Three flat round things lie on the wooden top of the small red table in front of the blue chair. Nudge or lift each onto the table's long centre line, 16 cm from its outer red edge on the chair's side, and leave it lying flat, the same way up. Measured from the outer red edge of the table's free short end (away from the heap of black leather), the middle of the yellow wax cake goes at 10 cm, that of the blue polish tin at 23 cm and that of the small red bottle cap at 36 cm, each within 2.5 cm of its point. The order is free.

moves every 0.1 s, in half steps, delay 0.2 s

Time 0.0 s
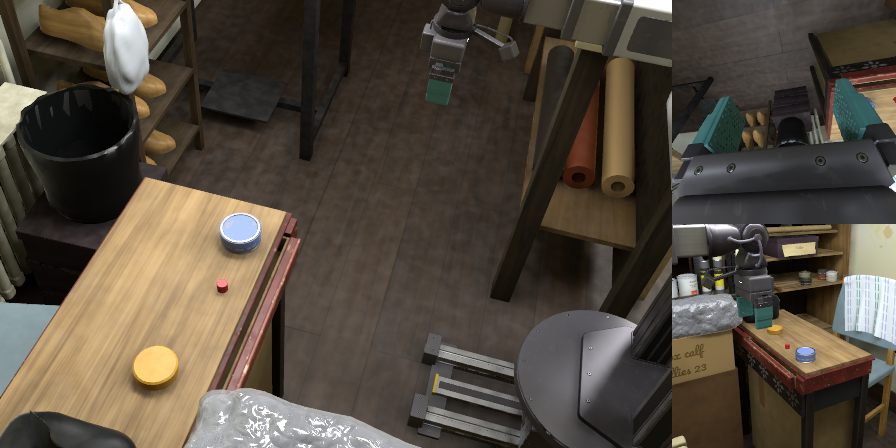C548 R556696510500600500473500404094e580648504

hold
B505500500
B518500500
B534500500
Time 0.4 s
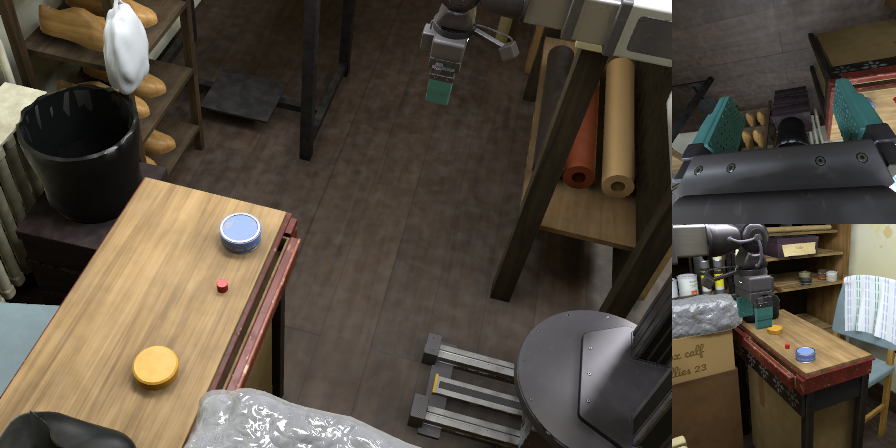C548 R556696510500600500473500404094e580648504

B546500500
B552500500
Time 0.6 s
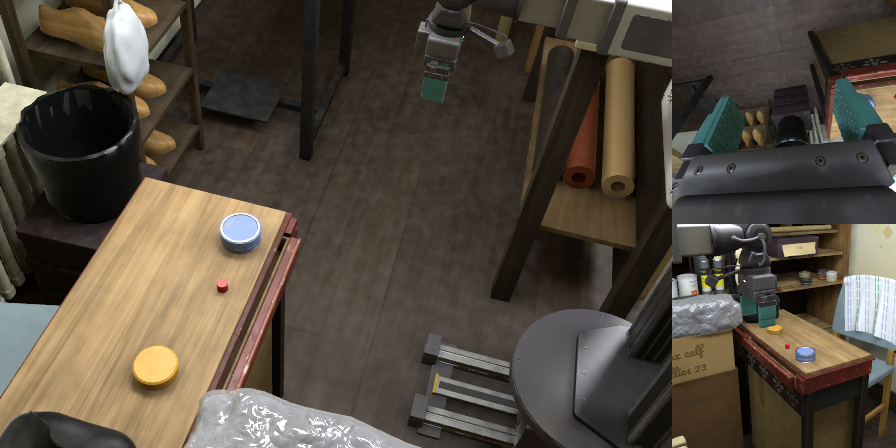C548 R552696512499600500473500404094e577648505

B549500500
B539499500
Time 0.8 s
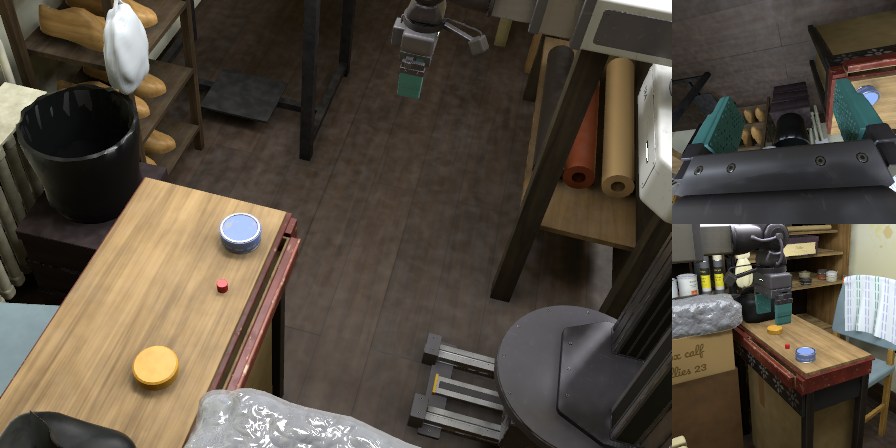C548 R541696515500600500473500404094e568648507

B523499501
hold
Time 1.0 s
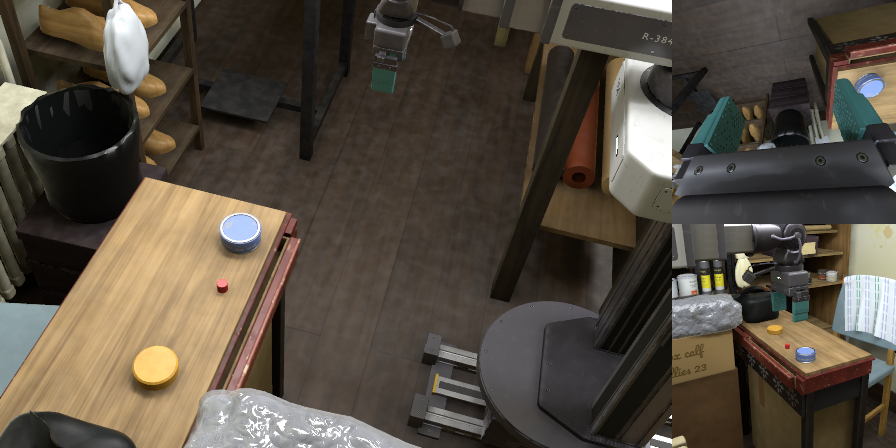C548 R530697518500600500473500404094e557648510

hold
hold
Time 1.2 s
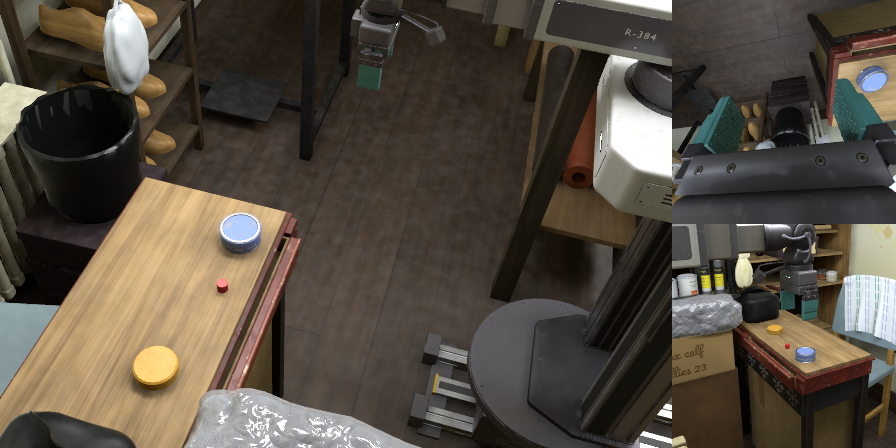C548 R526697519500600500473500404094e551648512

hold
hold
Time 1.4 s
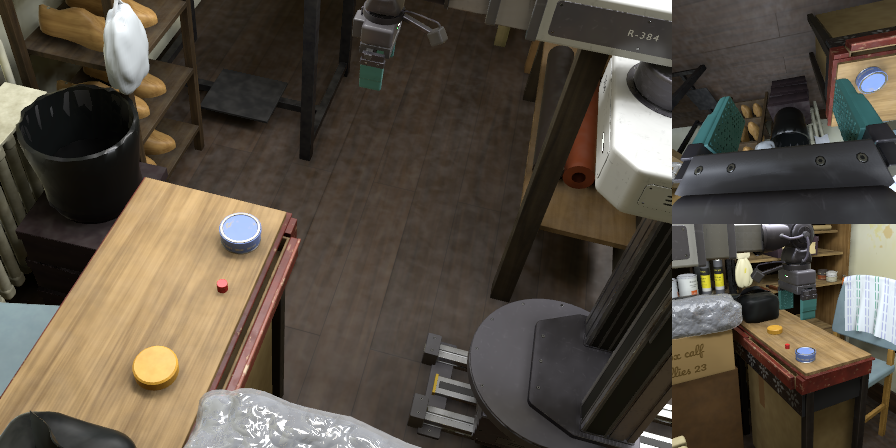C548 R528696518500600500473500404094e551648512

hold
hold
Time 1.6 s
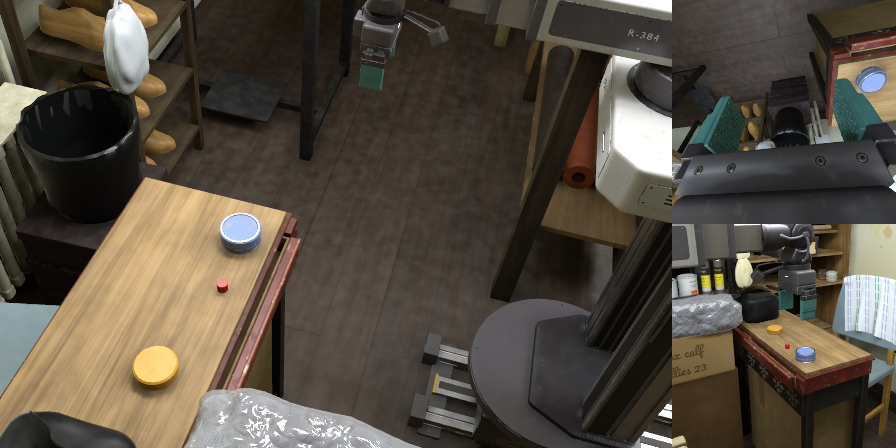C548 R527696518500600500473500404094e552648512

hold
hold
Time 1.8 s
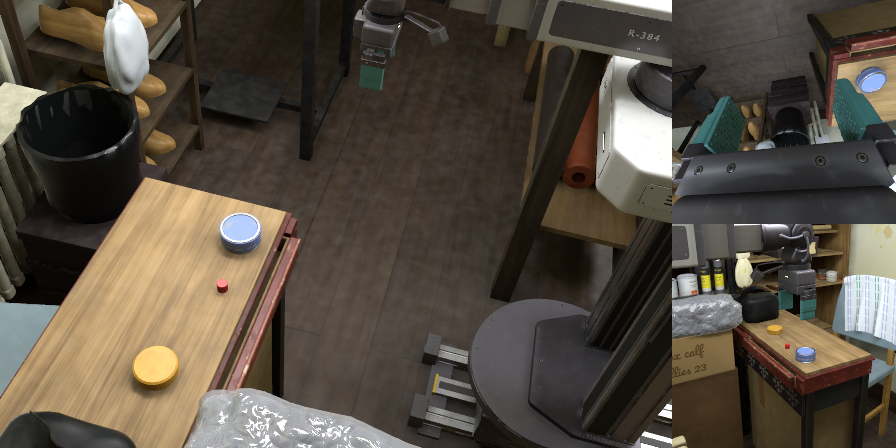C548 R528696518500600500473500404094e552648512

hold
R484500488499518504500
R467500476495538511500
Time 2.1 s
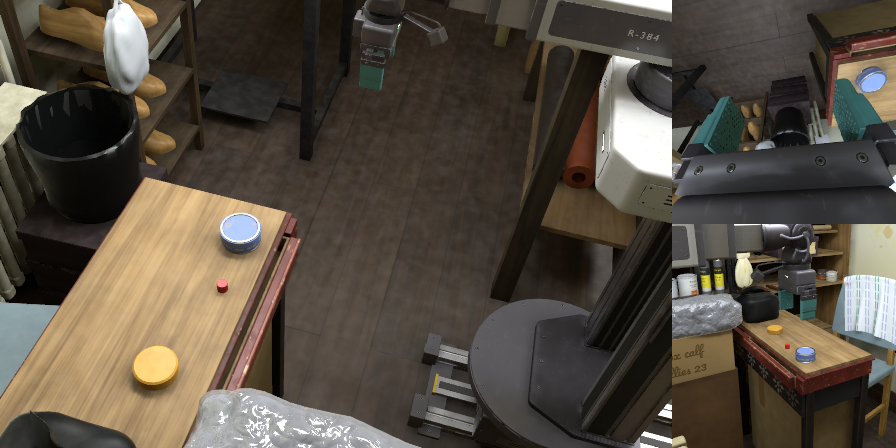C548 R527696518500600500473500404094e552648512

R451498466492556515500
R444498461490564515500
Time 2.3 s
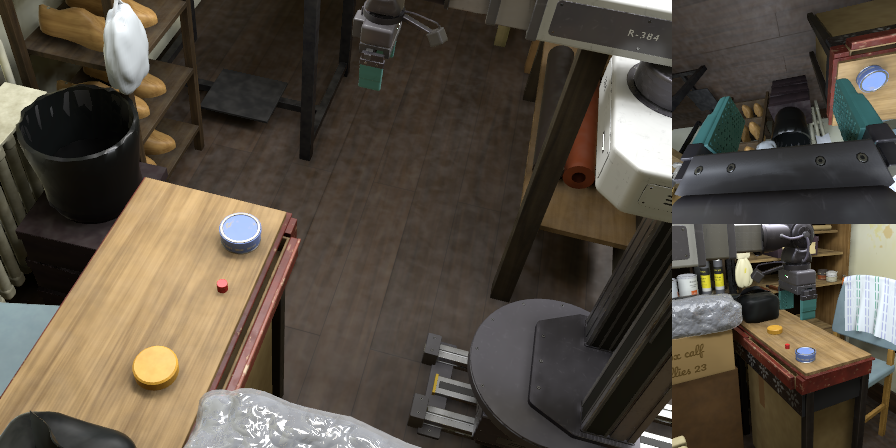C548 R527696518499600500472500404094e551648511

R440496455488568516500
R440496455486570514500
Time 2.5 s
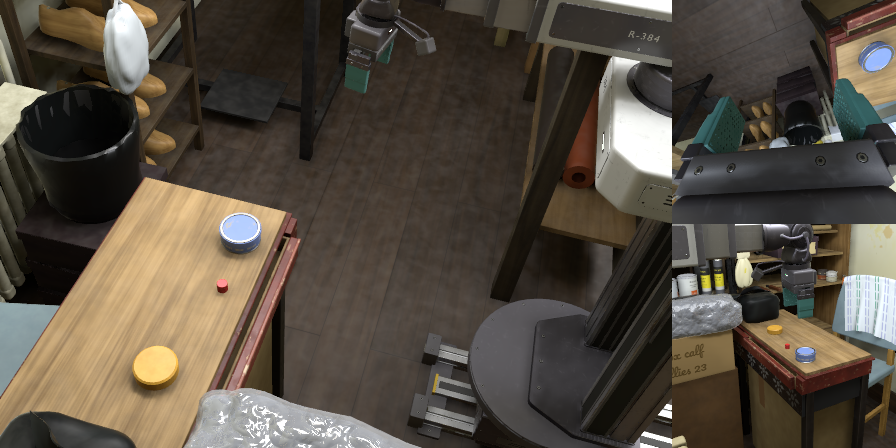C548 R521696514493600498451495413094e549648509

R440494455482570515500
R438494458480568515500
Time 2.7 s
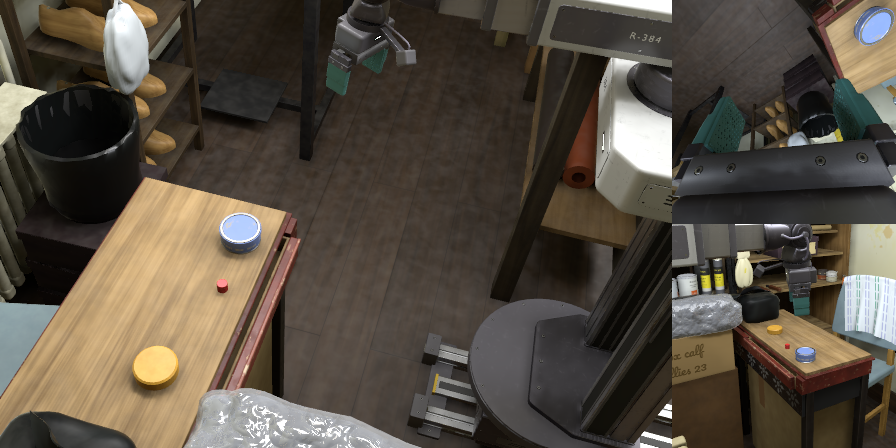C548 R515696510487599496432489427094e546648507

R438492458478568513500
R438492456476568513500
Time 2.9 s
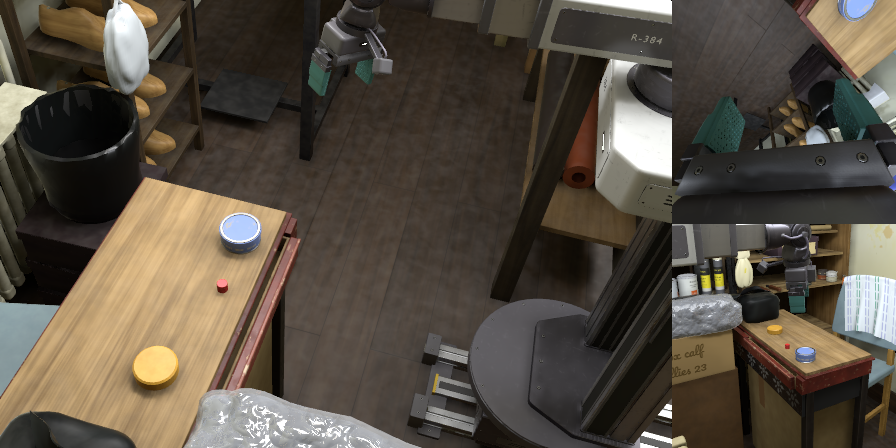C548 R509695505481598494417481448094e543648504

R440490455475566511500
R440490455473566512500
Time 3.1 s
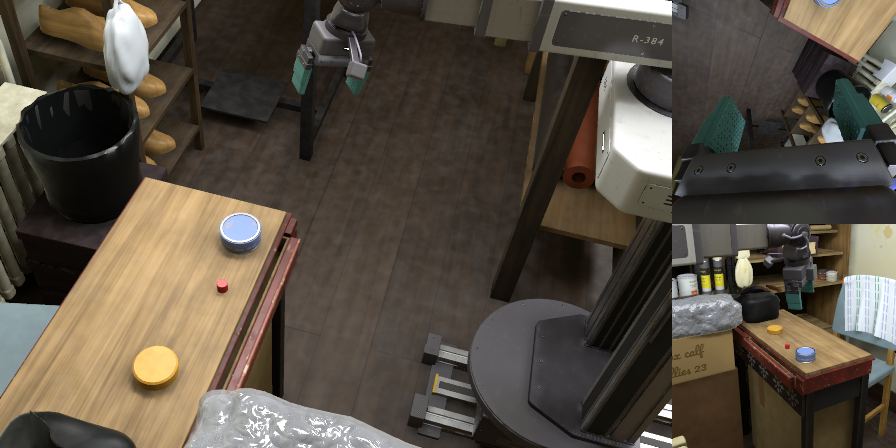C548 R503695501475597492408474471094e539648501

R440490455471566510500
R440490457471566506500
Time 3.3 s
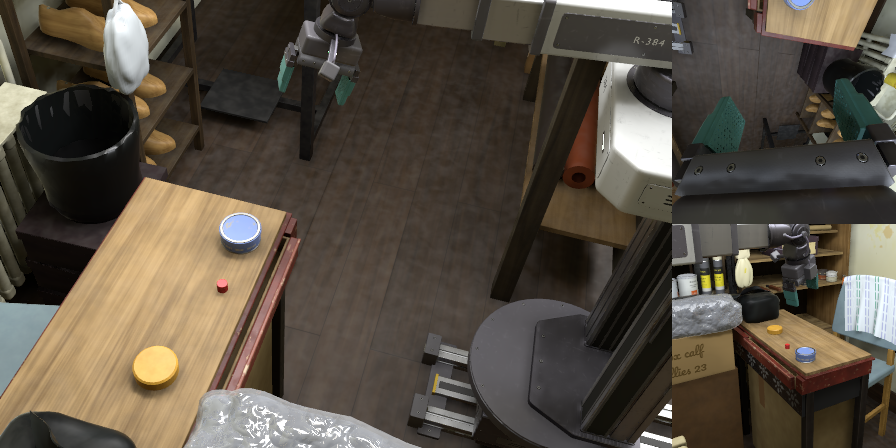C548 R496694496469595491405469496094e536648498

R440494457470564500500
R442498457471564496500
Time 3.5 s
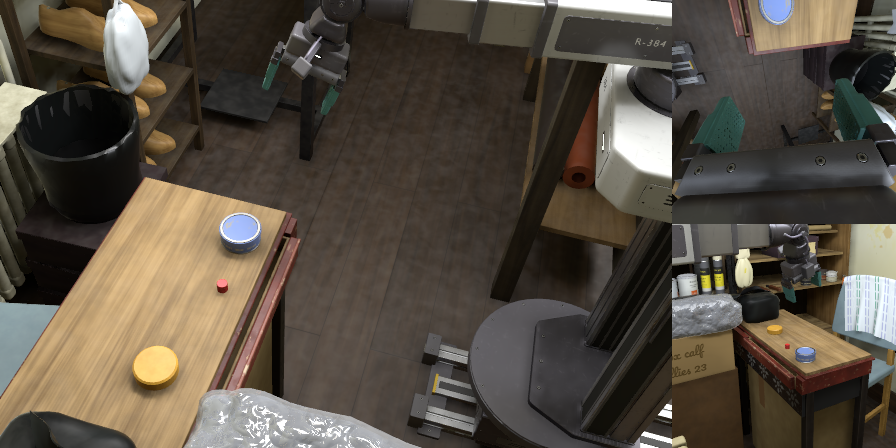C548 R490693492464593489408467522094e533648495

R442500457473564493500
R444500457473564491500
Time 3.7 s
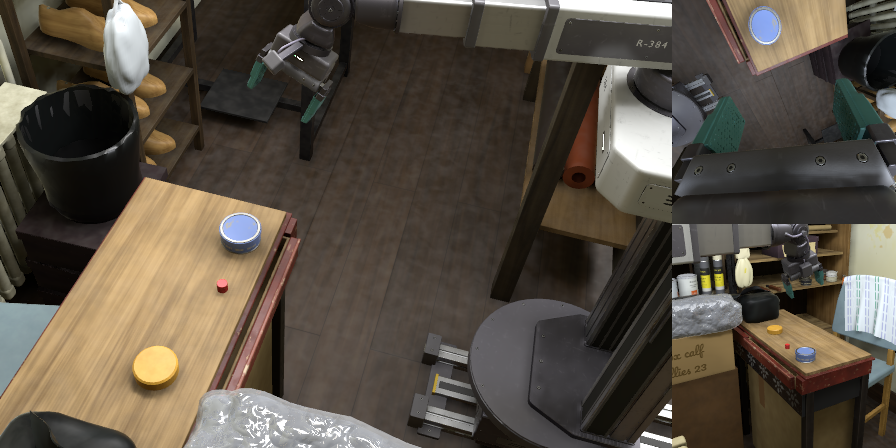C548 R484692487461591488416470546094e528648492

R442500457471564492500
R444500459473562493500
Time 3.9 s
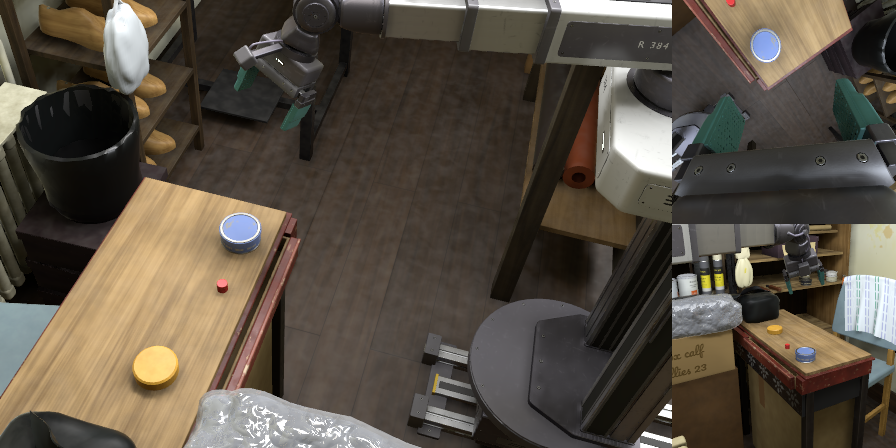C548 R480692484461591488425476561094e522648488

R455500466479552495500
R467500476483538496500
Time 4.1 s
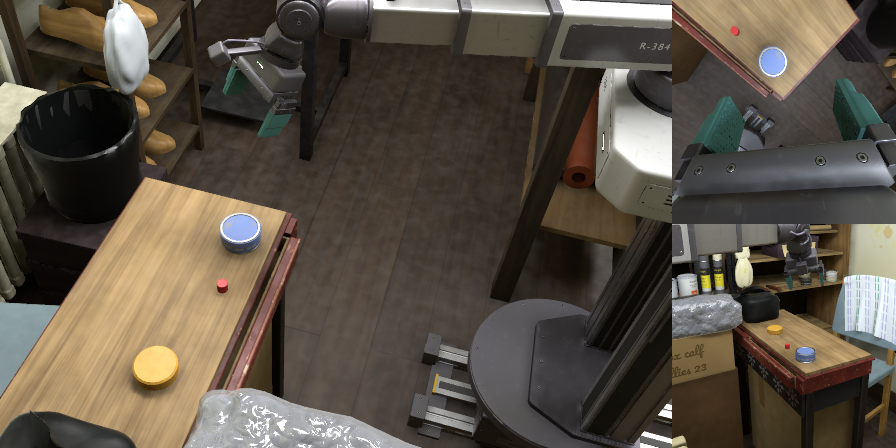C548 R472692478461591488445488583094e516648485

R482500488490520497500
hold
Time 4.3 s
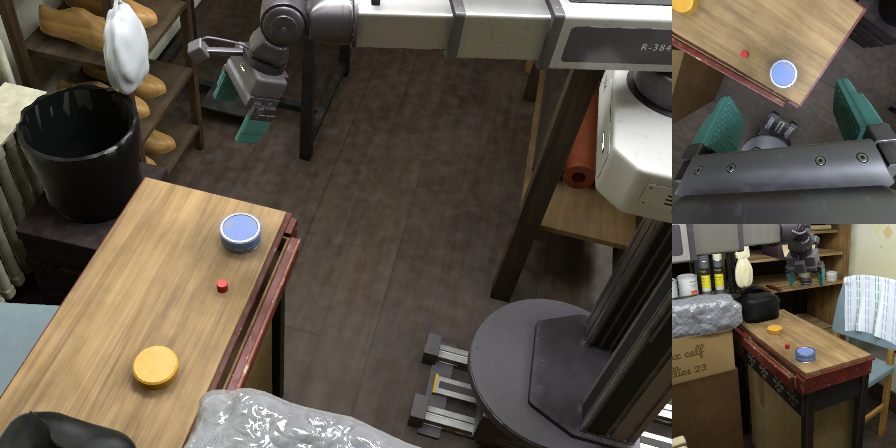C548 R467692474461591488463496593094e511648481

hold
hold
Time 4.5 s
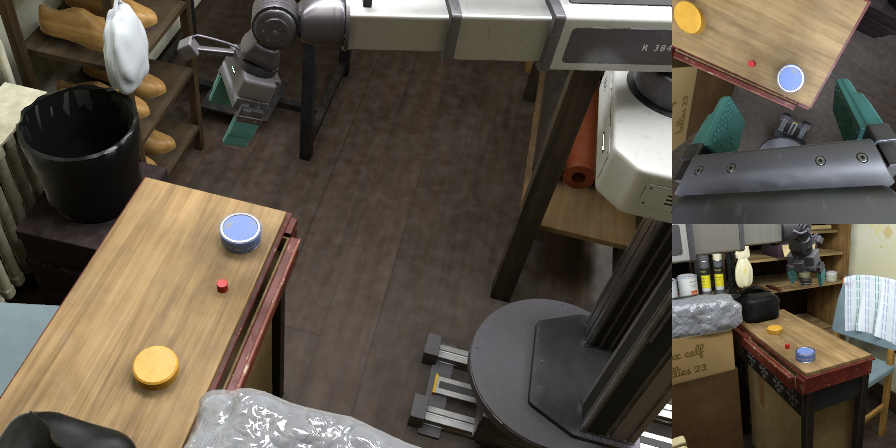C548 R465692473461591488471500596094e509648480

R500502500
R500508500e502510500
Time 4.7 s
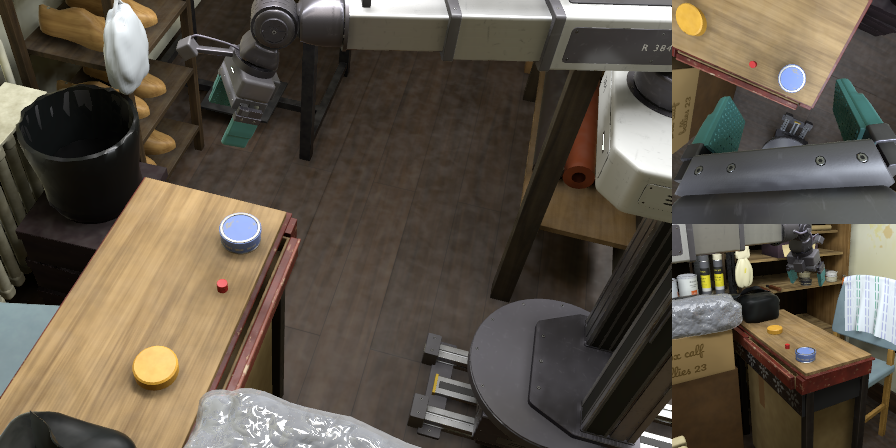C548 R465692473461591488471500596094e509648480

R500518500e502520500
R500530500e502530500
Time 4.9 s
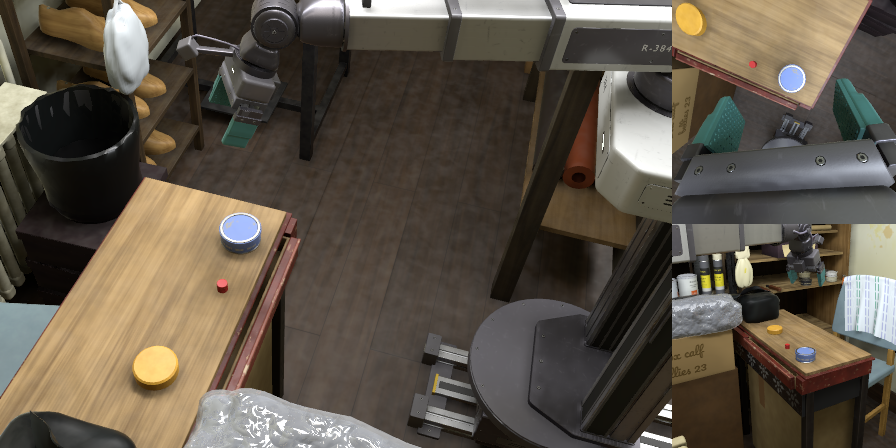C548 R465692473461591488471500596094e509648480

R500542500e500540498
R500550500e500546498
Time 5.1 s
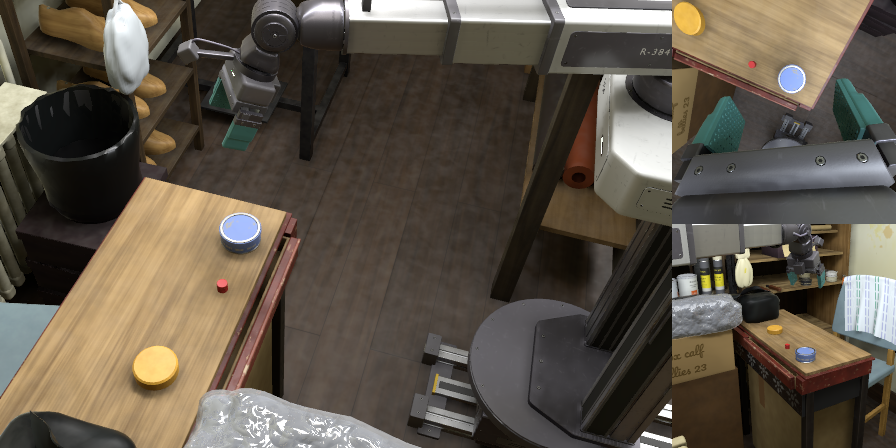C548 R465695473461591488471500596094e509649480

R500558500e496548499
R500558500e496546499
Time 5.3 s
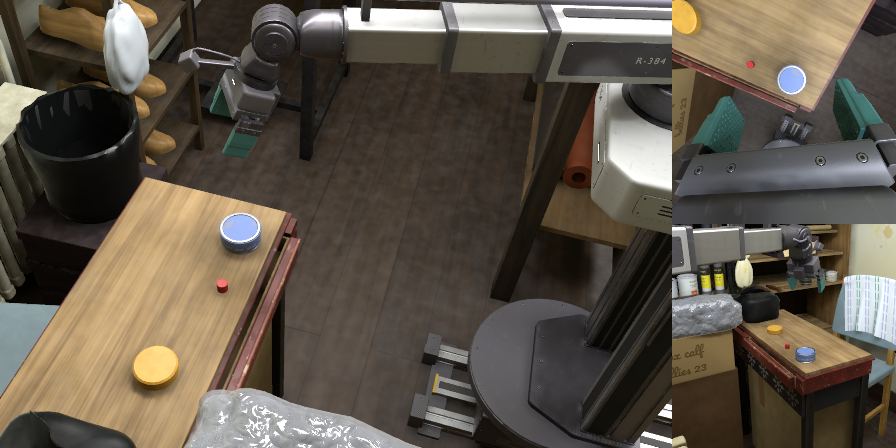C548 R465699473461591488471500596094e509653480

R500558500e498546498
R500558500e498546498
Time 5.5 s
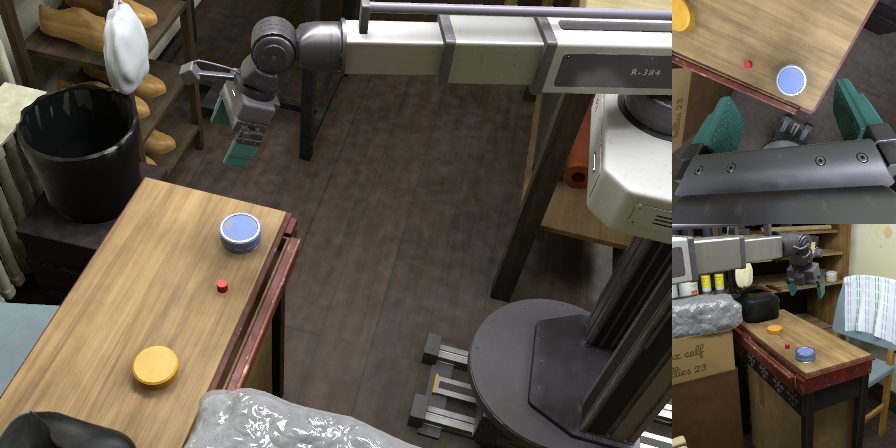C548 R465703473461591488471500596094e508658480

R500558500e500546498
R500558500e500546498
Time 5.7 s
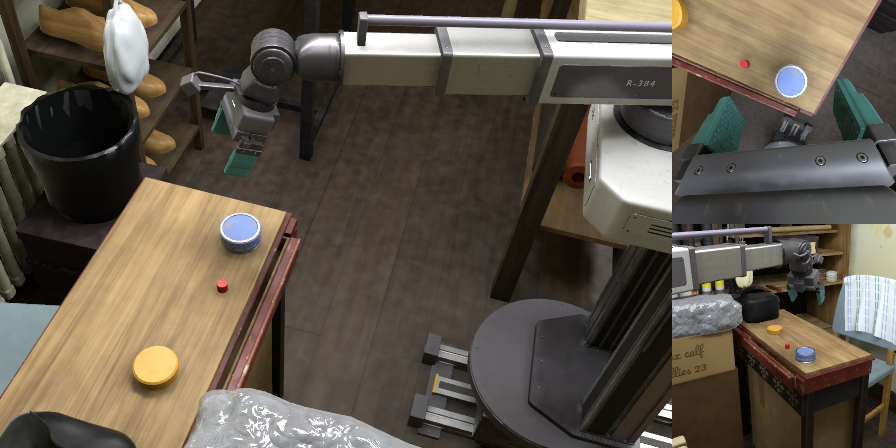C548 R465709473462592488471500596094e508664480

R500556500e500546500
R500556500e502546500
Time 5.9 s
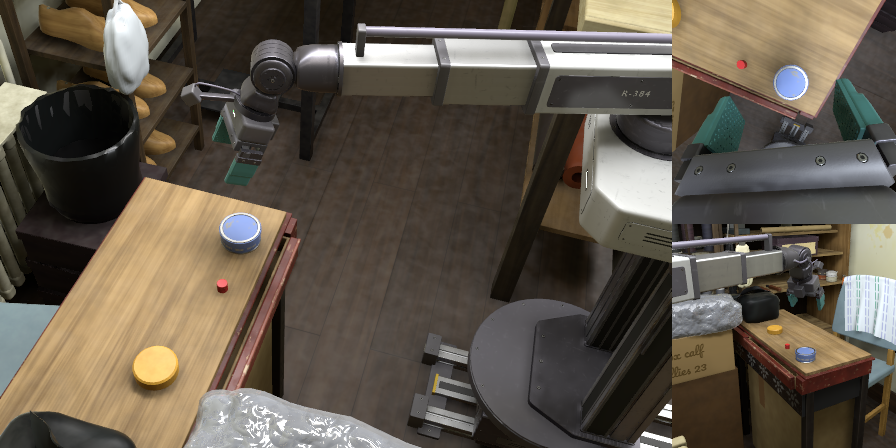C548 R465714473462592488471500596094e508668480

R500560500e500546498
R500558500e500546498
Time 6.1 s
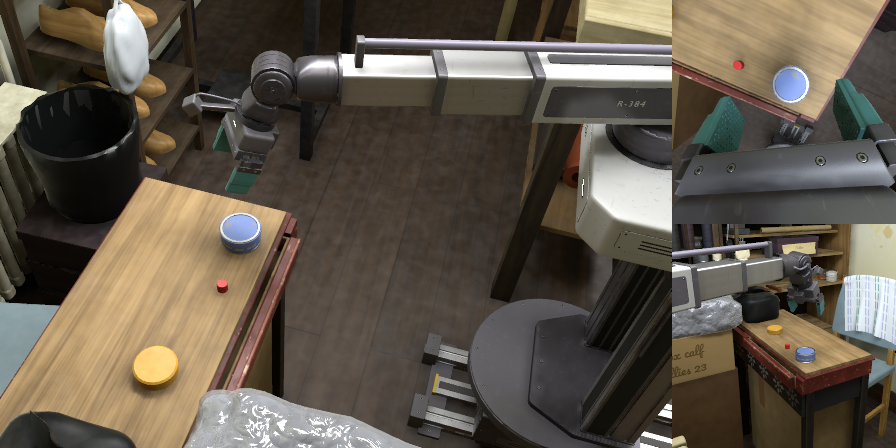C548 R465719473462592488471500596094e508673480

R500556500e500546500
R500558500e500546500
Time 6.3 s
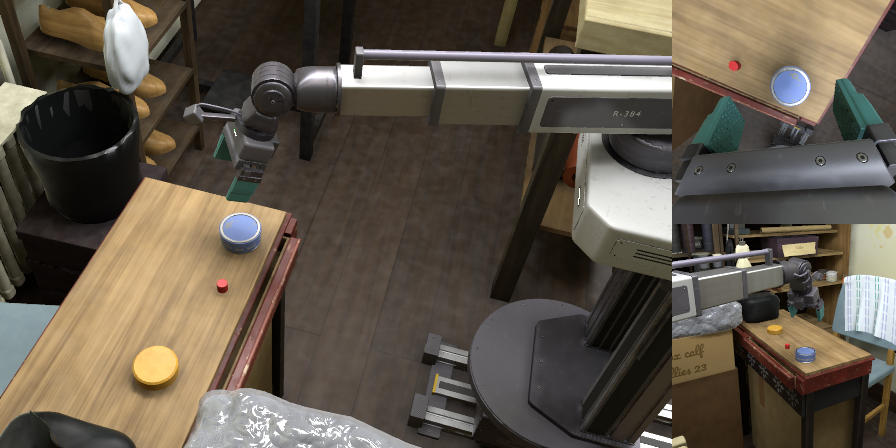C548 R465725473462592488471500596094e508679480

R500558500e500546500
R500558500e500546500
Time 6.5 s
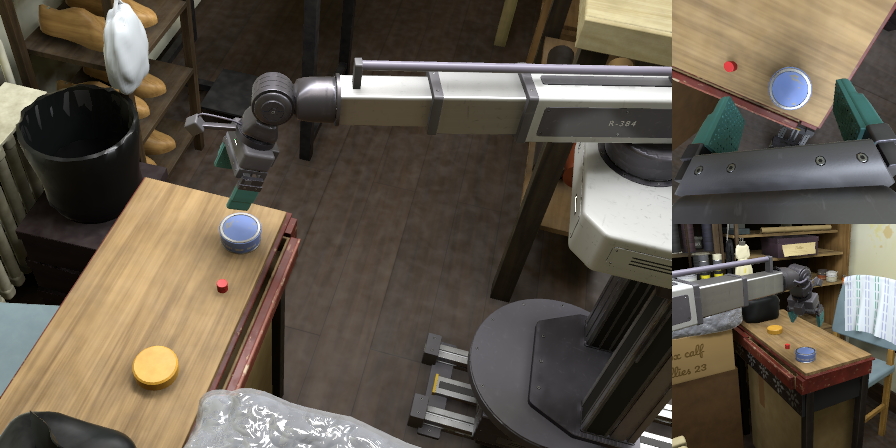C548 R465729473462592488471500596094e508684480

R500558500e500546500
R500556500e500546500
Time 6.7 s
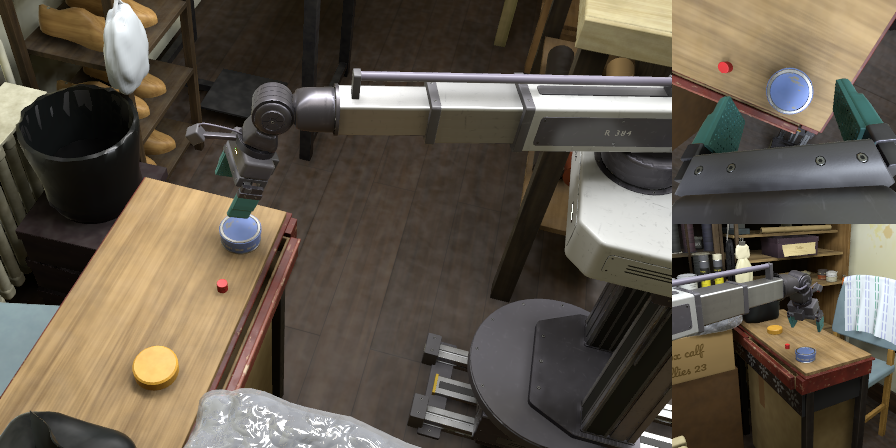C548 R465733473462592488471500596094e508689480

R500556500e502546500
R500552500e502546500
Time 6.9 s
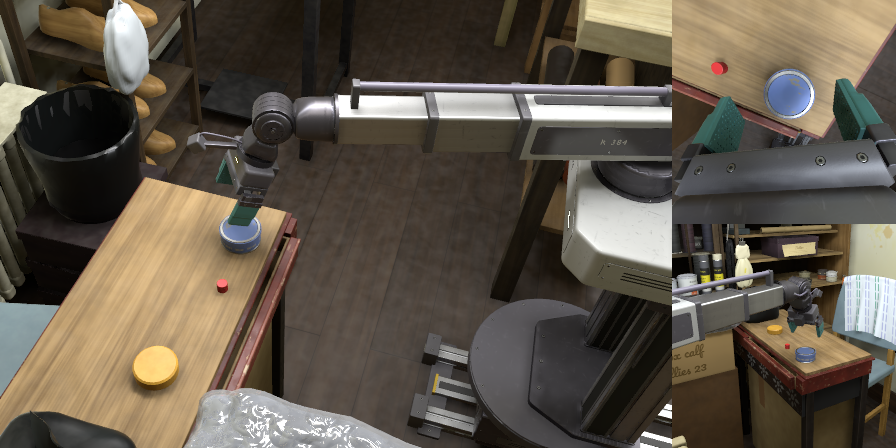C548 R465739473462592488471500596094e508694480

R500544500e506546501
R500532500e506534501
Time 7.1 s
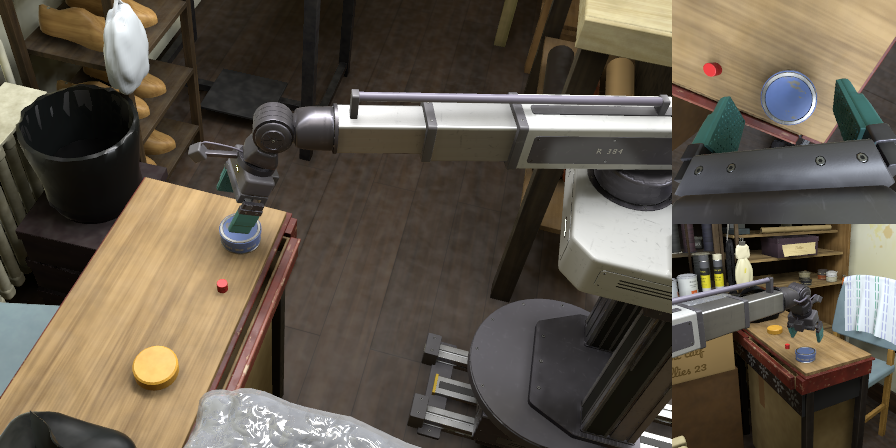C548 R465744473462592488471500596094e508699480

R500518500e502520500
hold
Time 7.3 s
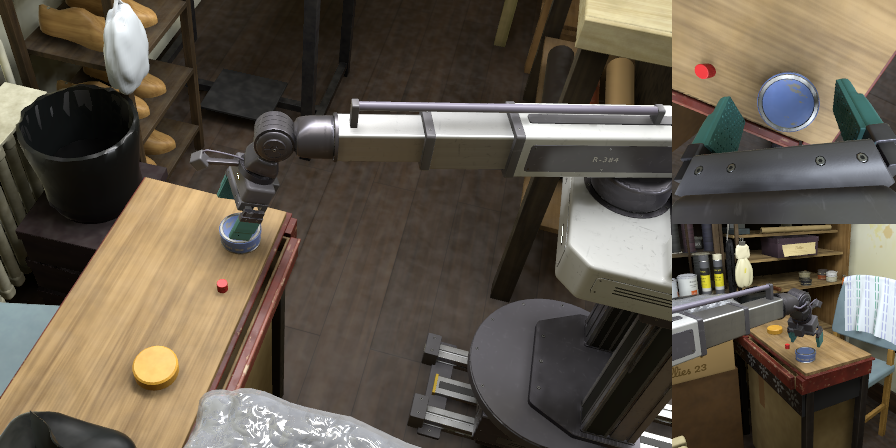C548 R465749473461591488471500596094e508703480

hold
hold
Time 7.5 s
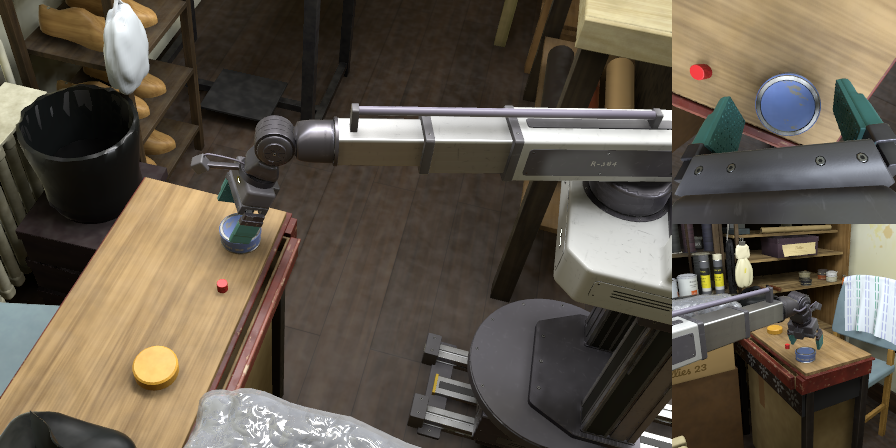C548 R465750473461591488471500596094e509706480

hold
R500504500
R500514500e502516500
R500532500e502530500
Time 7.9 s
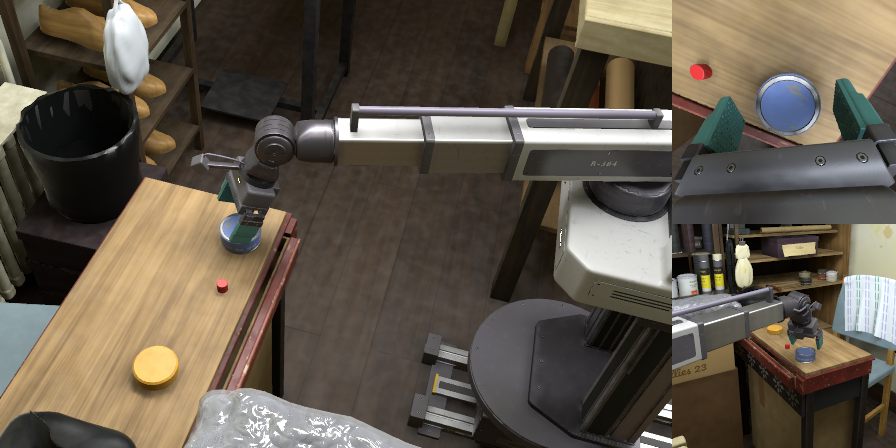C548 R465750473461591488471500596094e509706480

R500544500e500542500
R500548500e500546500
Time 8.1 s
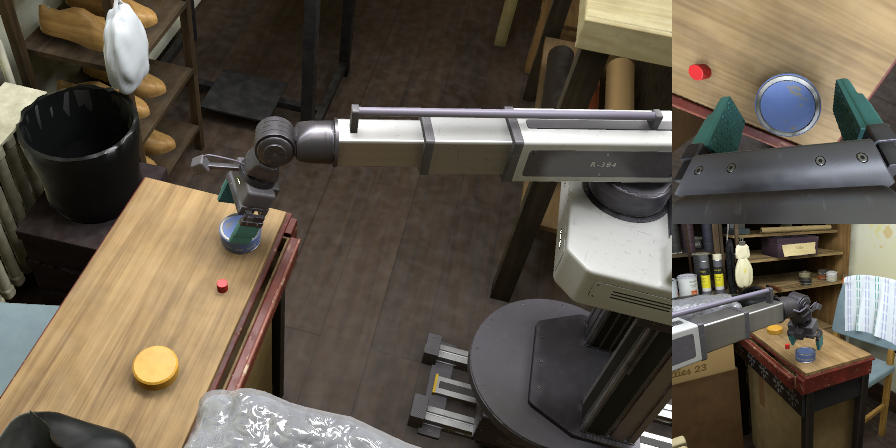C548 R465751473461591488471500596094e509707480

R500540500e502540500
R500522500e502522500
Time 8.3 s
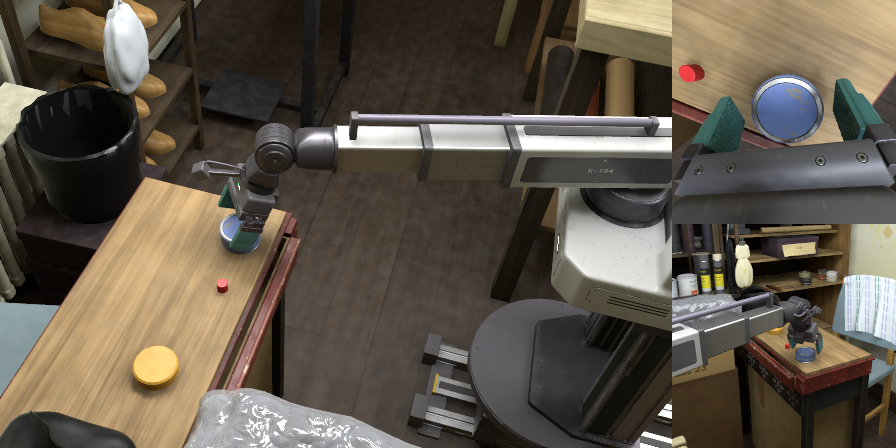C548 R465756473461591488471500596094e509711480

hold
hold
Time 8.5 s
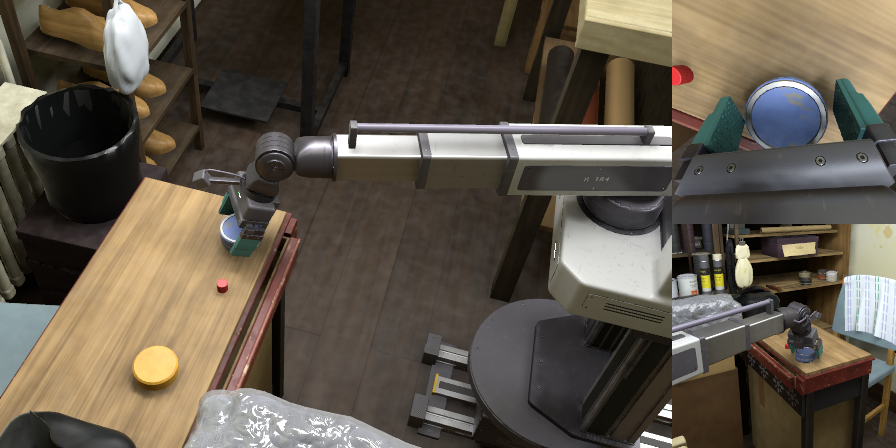C548 R465760473461591488471500596094e509716480

hold
hold
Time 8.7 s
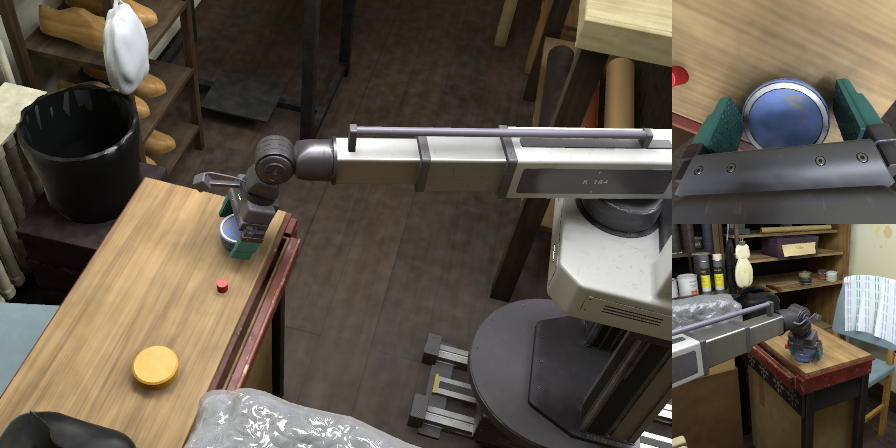C548 R465761473461591488471500596094e509717480

R500500500500500500481
hold
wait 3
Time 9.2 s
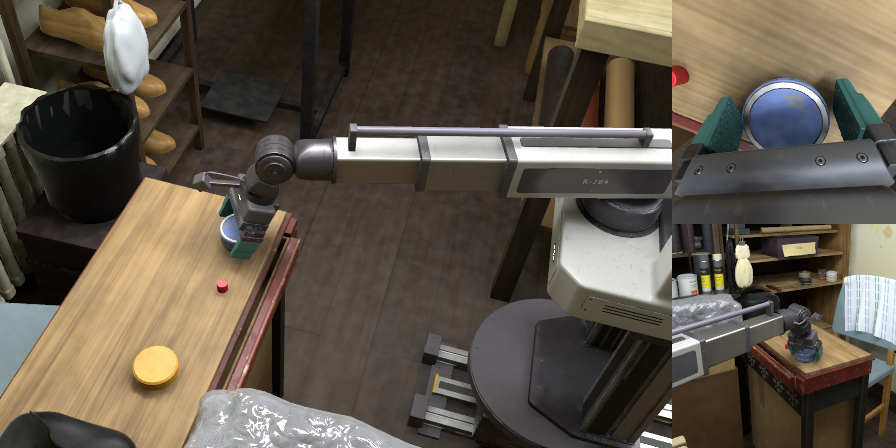C548 R465761473461591488471500596094e509716480

hold
hold
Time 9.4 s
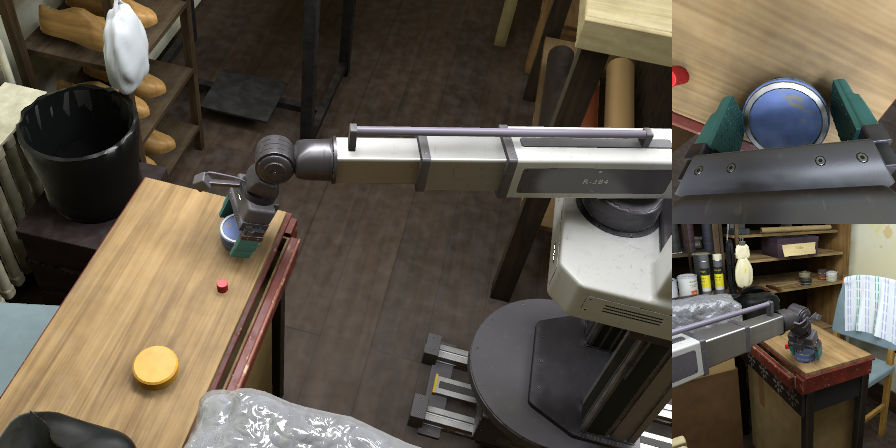C548 R465761473461591488471500596085e509716480

hold
R496498499499500504495
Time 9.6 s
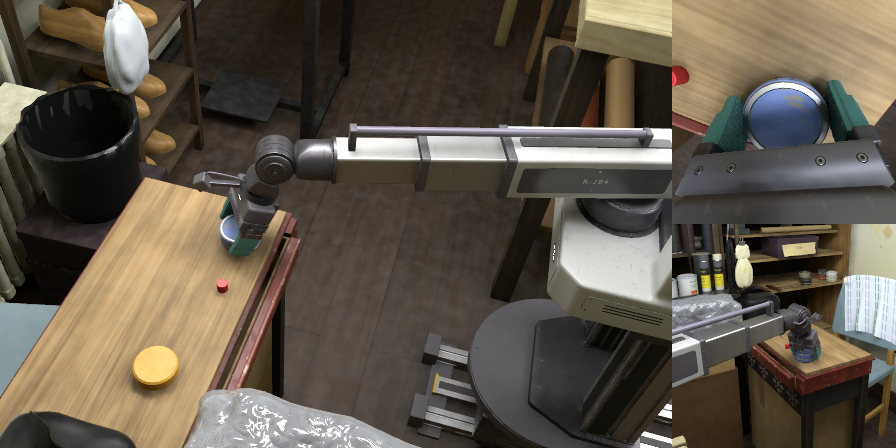C548 R465761473461591488471500596079e509716480

R479488493496500515500
R457482481495498523500
R437486466496494517500
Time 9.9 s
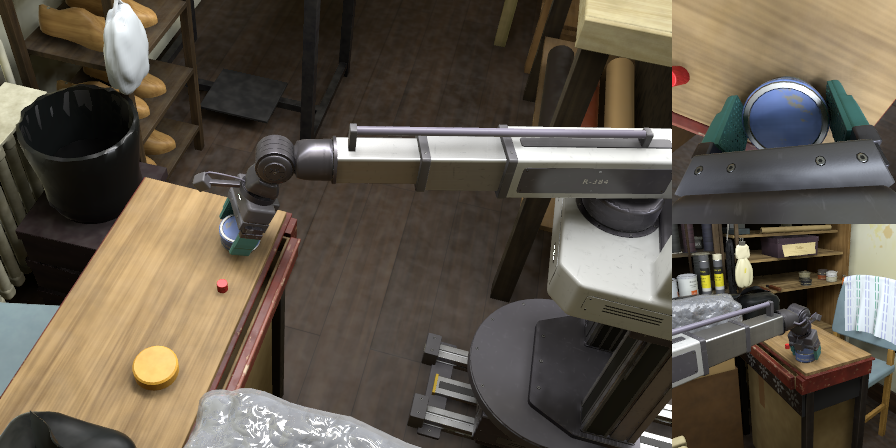C548 R464761473460591487471500596079e509716480

R424494456499492506500
R419500448500494500500
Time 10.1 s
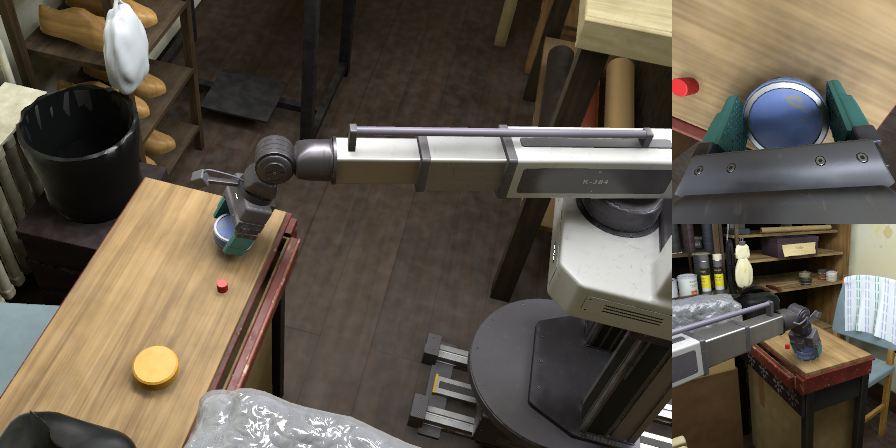C548 R460759471453587486470500595079e508716479

R424500441500494500500
R431498434500492500500
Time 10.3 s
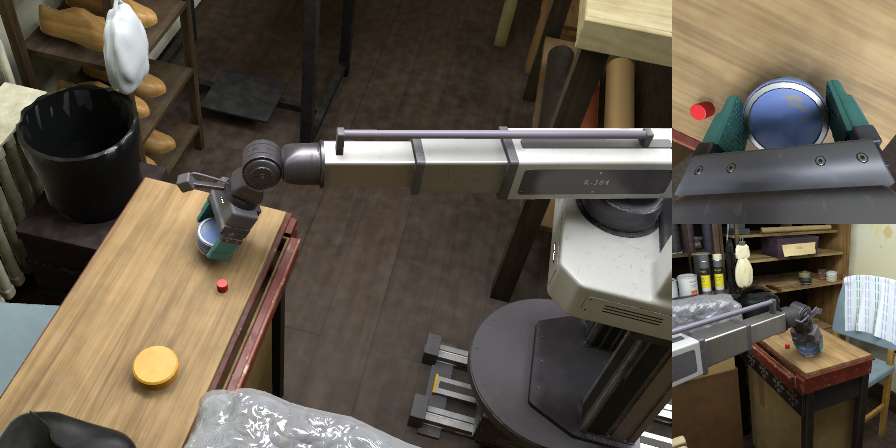C548 R453758467451586484468499595079e501716476

R439502437500492498500
R457512449504496487500
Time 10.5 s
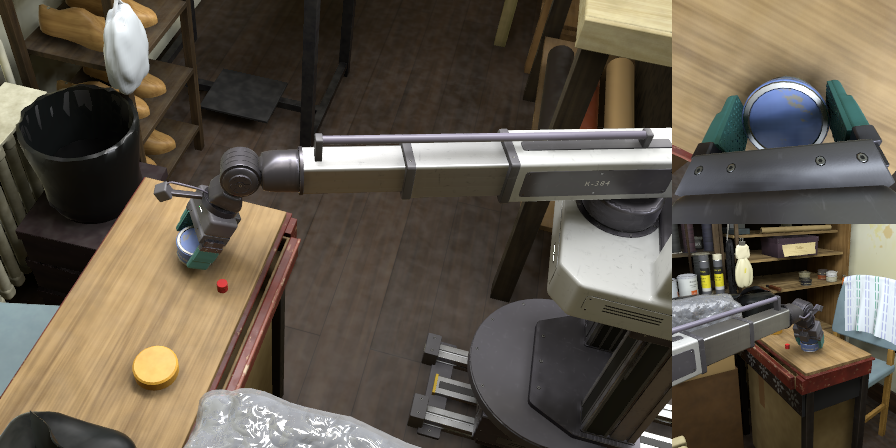C548 R444758461452586483466499594079e493716471

R476518469508498481500
R490510485506498485500
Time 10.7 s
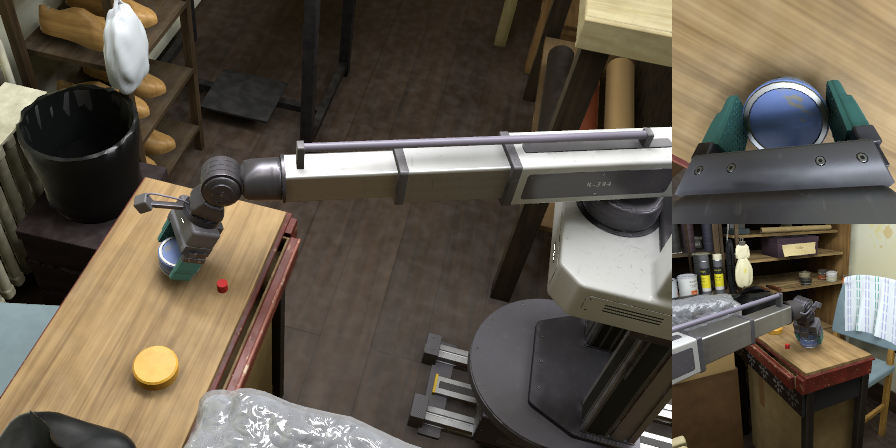C548 R438758454453586482463500593079e485716466

R497504496
hold
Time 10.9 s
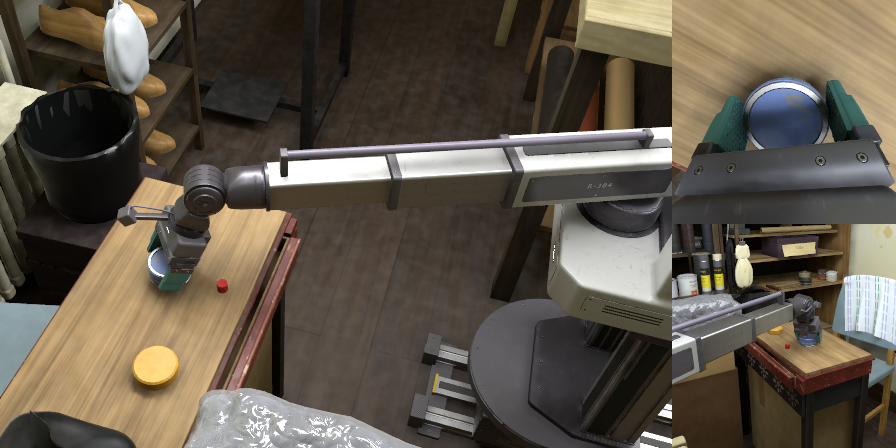C548 R435760450459590484462500593079e479717462

hold
R500500500500500500515
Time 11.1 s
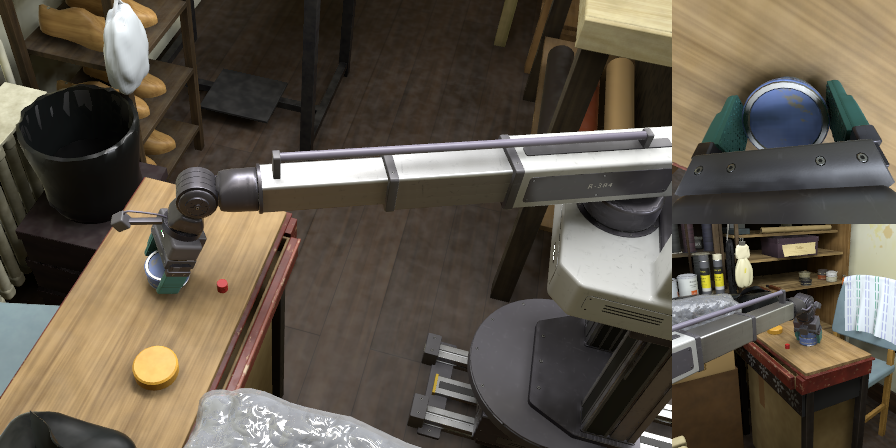C548 R434761450462591484462500592079e478716461

hold
hold
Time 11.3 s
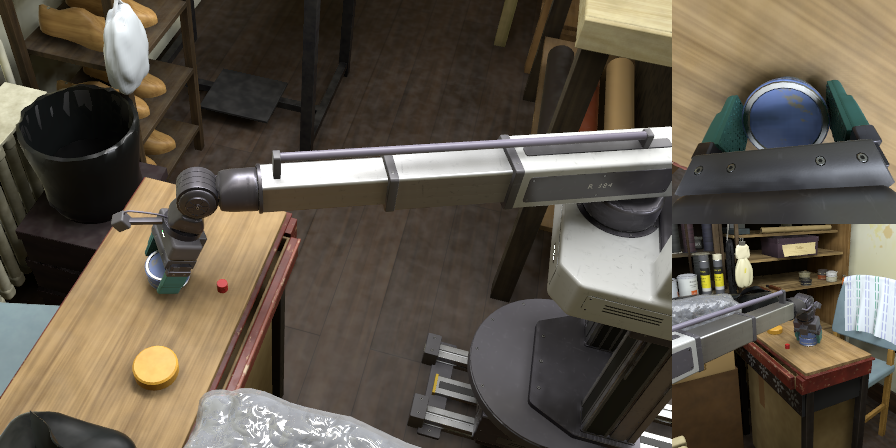C548 R435761450462591484462500592079e478716461

hold
hold
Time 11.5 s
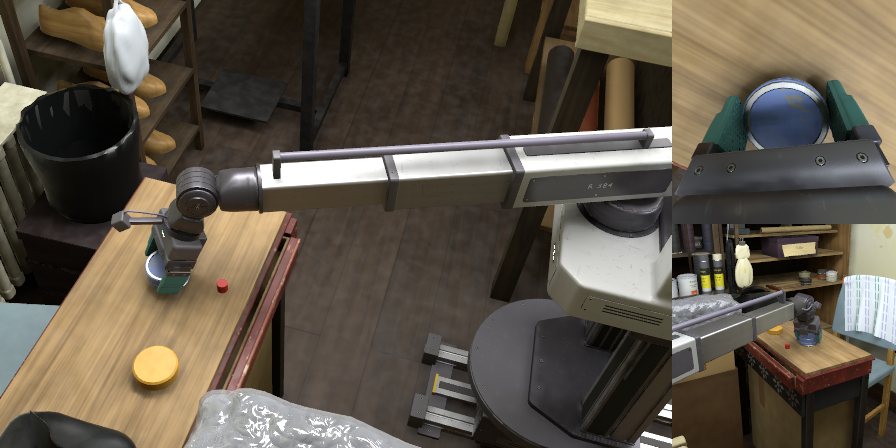C548 R435761450462591484462500592083e478716461

hold
hold
